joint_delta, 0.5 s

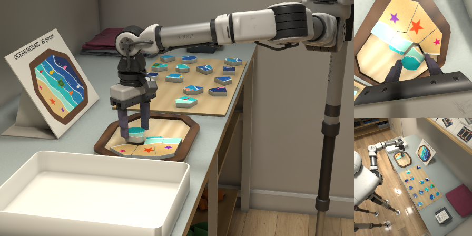R joints -57 107 102 82 72 81 -149, 802 169 57, 0 0 -100, 80 60 0, 59. Torso joints 549. Base. Camera 939 1526 626, -16 -91 -37, -98 18 -2

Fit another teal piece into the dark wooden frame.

R500491508502507491498495 B500500500
